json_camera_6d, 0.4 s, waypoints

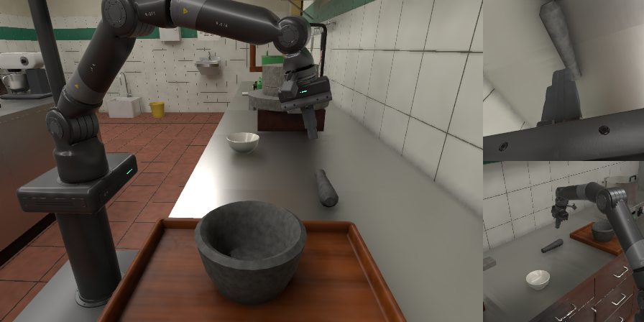R 169 -66 667, 28 89 37, -94 18 29, 0. Camera 1219, -2 -93 -37
{"arm": {"position": [0.169, -0.066, 0.667], "rotation": [-0.193, 0.428, -0.883, -0.939, 0.180, 0.293], "gripper": 0.000}}

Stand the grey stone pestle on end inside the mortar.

{"arm": {"position": [0.183, -0.057, 0.700], "rotation": [-0.203, 0.266, -0.942, -0.953, 0.166, 0.252], "gripper": 0.040}}
